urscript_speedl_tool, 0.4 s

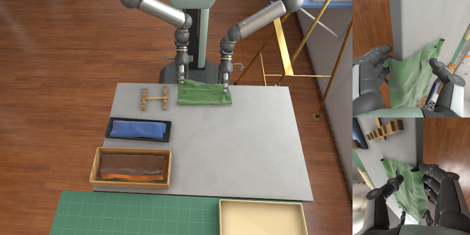R -6 1068 921, -1 75 -66, 4 66 75, 32, tips 0 -25 145, 23 24 146, 0 24 147, -23 24 147. L 216 1097 879, -6 70 -71, -6 -71 -70, 77, tips 0 48 145, 23 -46 147, 0 -46 146, -23 -46 146. Base. Camera 1870, -3 84 54, 100 4 0

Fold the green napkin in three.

speedl(in_tool([0.001, 0.004, -0.007, 0.00, 0.00, 0.00]), a=5) # right
rq_move(185) # right
set_thumb([0.000, -0.003, 0.000]) # right
set_index([0.000, 0.004, 0.000]) # right
set_middle([0.000, 0.003, 0.000]) # right
set_ring([0.000, 0.003, 0.000]) # right
speedl(in_tool([-0.002, 0.002, -0.018, 0.00, 0.00, 0.00]), a=5) # left
rq_move(119) # left
set_thumb([0.000, -0.009, 0.000]) # left
set_index([0.000, 0.010, 0.000]) # left
set_middle([0.000, 0.010, 0.000]) # left
set_ring([0.000, 0.011, 0.000]) # left
set_base([0.000, 0.000, 0.000])
